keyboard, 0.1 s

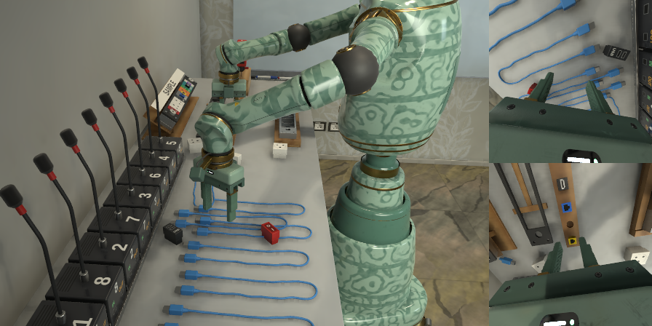R -45 583 1446, 0 100 0, 100 0 -1, 33. L -50 579 868, 1 100 0, -77 1 64, 63. Base. Camera 1474, 1 47 88, 100 -1 0

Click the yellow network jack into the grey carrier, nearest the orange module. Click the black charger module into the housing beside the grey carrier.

B -3 13 -0.9
